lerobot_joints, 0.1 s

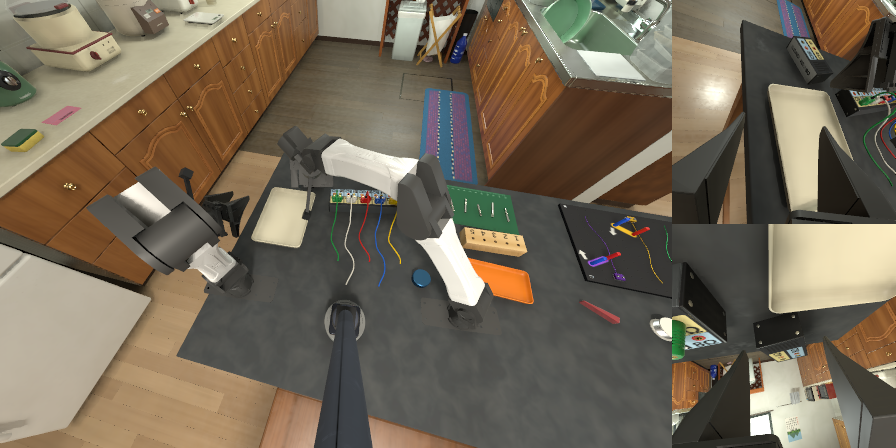R joints 59 46 57 45 116 40, 393 154 70, 62 18 -76, -21 98 6, 75. L joints -60 -18 153 47 27 107, 289 356 110, 77 -46 -45, -35 -89 30, 75. Camera -92 9 631, 53 7 -85, 13 -99 0
{"right_j1.pos": 58.6, "right_j2.pos": 46.0, "right_j3.pos": 57.0, "right_j4.pos": 45.0, "right_j5.pos": 115.7, "right_j6.pos": 40.5, "right_grip.pos": 100, "left_j1.pos": -60.3, "left_j2.pos": -17.7, "left_j3.pos": 153.4, "left_j4.pos": 46.6, "left_j5.pos": 26.7, "left_j6.pos": 107.2, "left_grip.pos": 100}

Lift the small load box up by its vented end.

{"right_j1.pos": 59.7, "right_j2.pos": 47.1, "right_j3.pos": 56.8, "right_j4.pos": 43.4, "right_j5.pos": 117.5, "right_j6.pos": 37.8, "right_grip.pos": 100, "left_j1.pos": -60.3, "left_j2.pos": -17.7, "left_j3.pos": 153.4, "left_j4.pos": 46.6, "left_j5.pos": 26.7, "left_j6.pos": 107.2, "left_grip.pos": 100}
